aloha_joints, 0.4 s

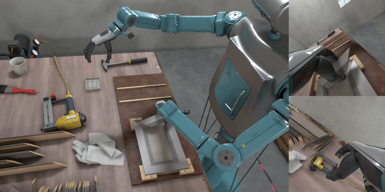R joints 73 36 -48 77 55 -64 27, 667 -227 1132, 16 21 -96, 98 10 19, 66, tips 15 7 125, 21 87 126, 4 87 126. L joints 46 14 -65 87 67 -61 -24, 377 -69 884, -16 -9 -98, -14 99 -6, 49, tips 16 -15 124, 21 -79 125, 4 -79 125. Torso joints 380. Base. Camera 684 663 1784, -19 -69 -70, -98 19 8
[0.798, 0.236, -1.131, 1.522, 1.171, -1.061, -0.413, 0.51, 0.016, -0.015, 0.124, 0.021, -0.079, 0.125, 0.004, -0.079, 0.125, 1.270, 0.624, -0.839, 1.338, 0.959, -1.121, 0.466, 0.69, 0.015, 0.007, 0.125, 0.021, 0.087, 0.126, 0.004, 0.087, 0.126, 0.380, 0.000, 0.000, 0.000]

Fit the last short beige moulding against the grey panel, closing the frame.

[0.853, 0.144, -1.221, 1.416, 1.062, -1.072, -0.489, 0.36, 0.016, -0.028, 0.122, 0.021, -0.071, 0.124, 0.005, -0.074, 0.123, 1.380, 0.557, -0.896, 1.170, 0.913, -1.148, 0.304, 0.68, 0.015, 0.007, 0.125, 0.021, 0.087, 0.126, 0.004, 0.088, 0.126, 0.380, 0.000, 0.000, 0.000]
